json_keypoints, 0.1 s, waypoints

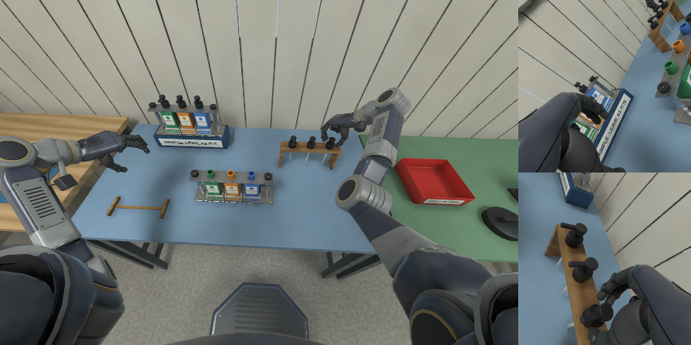R 666 -251 151, 0 0 -100, 67 75 0, 37, tips 15 19 125, 24 72 126, 7 71 125, -10 40 66, -21 39 59. L 472 412 225, 34 -8 -94, -73 61 -31, 70, tips 15 -4 124, 24 -89 126, 6 -89 125, -10 -40 66, -21 -39 60. Base. Camera 109 5 662, 60 3 -80, 5 -100 0
{"right": {"points": [665.5, -251.5, 271.4, 646.5, -272.4, 151.3, 684.7, -229.6, 151.5], "thumb": [14.7, 19.5, 124.6], "index": [23.6, 72.4, 125.7], "middle": [6.7, 71.3, 125.3], "ring": [-9.8, 40.2, 65.9], "little": [-21.3, 38.8, 59.3]}, "left": {"points": [431.3, 421.6, 337.9, 438.9, 440.1, 211.3, 504.4, 384.8, 239.3], "thumb": [15.2, -4.1, 124.3], "index": [23.7, -89.1, 125.6], "middle": [6.5, -89.4, 125.1], "ring": [-9.7, -40.4, 65.7], "little": [-21.3, -39.2, 59.6]}, "base": [0.0, 0.0, 0.000]}

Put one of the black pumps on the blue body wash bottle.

{"right": {"points": [664.5, -252.4, 254.4, 654.0, -263.8, 134.3, 675.9, -239.6, 134.5], "thumb": [14.7, 28.0, 124.2], "index": [23.6, 64.2, 125.6], "middle": [6.7, 64.7, 124.9], "ring": [-9.8, 40.2, 66.0], "little": [-20.8, 38.8, 57.6]}, "left": {"points": [431.4, 421.1, 337.7, 438.6, 440.9, 211.1, 504.9, 385.0, 238.8], "thumb": [15.3, -4.3, 124.4], "middle": [6.3, -89.5, 124.8], "ring": [-9.7, -40.4, 65.9], "little": [-20.7, -39.2, 58.9]}, "base": [0.0, -0.3, 0.000]}
